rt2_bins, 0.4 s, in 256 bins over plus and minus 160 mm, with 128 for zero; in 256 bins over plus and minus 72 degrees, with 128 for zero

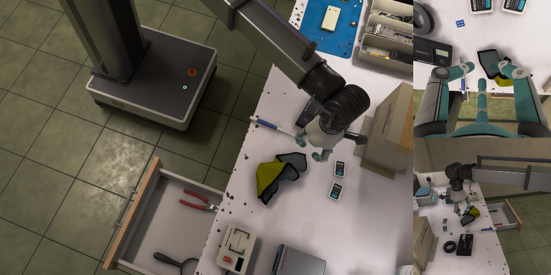R 794 -420 371, 0 0 -100, -45 -89 0, 33, tips 0 -25 146, 21 12 147, -21 12 147. Camera 637 -836 1242, -14 35 -93, 93 36 0

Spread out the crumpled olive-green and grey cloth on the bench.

0 128 128 97 128 128 128 196 128 128 128 128 128 128 128 128 128
